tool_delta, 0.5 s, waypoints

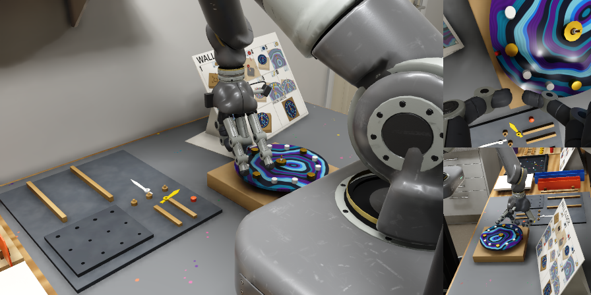R 26 444 875, 3 100 -7, 40 -7 -91, 13, tips 0 -19 158, 30 119 162, 0 17 160, -30 118 162. Base. Camera 529, 0 44 90, 100 1 0

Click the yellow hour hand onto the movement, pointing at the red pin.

R349515537502496567501t500500500i500505496m500499500r500505495 B500500500
